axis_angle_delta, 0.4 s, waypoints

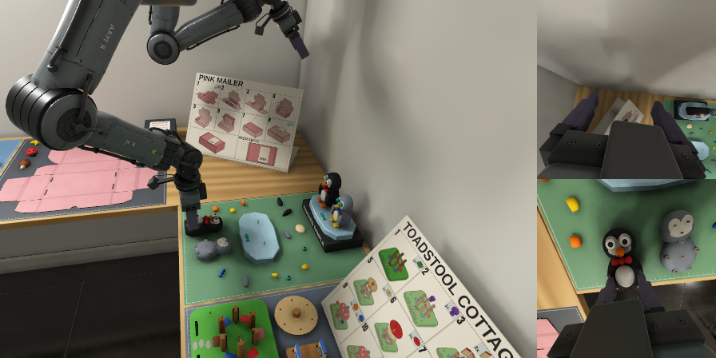R 33 -167 826, 0 0 -100, 13 -99 0, 39. L 410 252 1180, 56 0 -83, 0 -100 0, 94. Base. Camera 107 -920 1514, 15 79 -59, 99 -15 5

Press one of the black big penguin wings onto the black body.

right position: 0.0 0.0 0.6; rotation: 0.21 0.10 -0.97 0.6; gripper: 3.4
left position: 0.0 0.0 0.0
base: 0.0 0.0 0.0
